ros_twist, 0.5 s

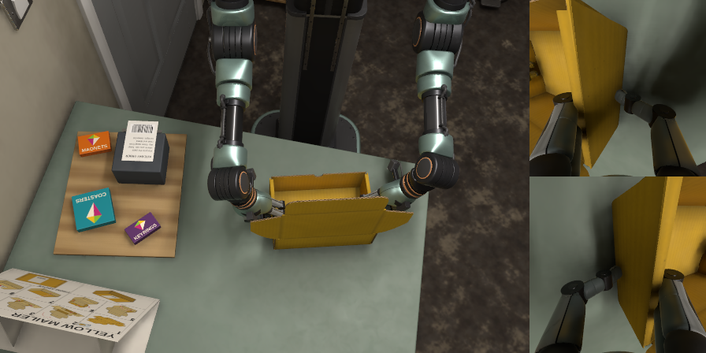R 464 -118 20, -6 38 -92, -11 92 38, 2, tips 0 -2 139, 12 17 145, -12 17 146. L 431 125 21, 6 -45 -89, -12 88 -45, 3, tips 0 4 140, 12 -16 145, -12 -16 146. Base. Camera 969 -117 1278, -44 -1 -90, -5 100 1

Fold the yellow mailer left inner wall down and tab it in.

right_twist: {linear: {x: 0.002, y: -0.003, z: -0.002}, angular: {x: 0.00, y: 0.00, z: 0.00}}
right_gripper: {position: 0.000}
right_thumb: {thumb_x: 0.000, thumb_y: 0.000, thumb_z: 0.000}
right_index: {index_x: 0.000, index_y: 0.000, index_z: 0.000}
right_middle: {middle_x: 0.000, middle_y: 0.000, middle_z: 0.000}
left_twist: {linear: {x: 0.002, y: -0.003, z: 0.000}, angular: {x: 0.00, y: 0.00, z: 0.00}}
left_gripper: {position: 0.000}
left_thumb: {thumb_x: 0.000, thumb_y: -0.002, thumb_z: -0.002}
left_index: {index_x: 0.000, index_y: 0.000, index_z: 0.000}
left_middle: {middle_x: 0.000, middle_y: 0.000, middle_z: 0.000}
cmd_vel: {linear: {x: -0.003, y: 0.007}, angular: {z: -0.016}}
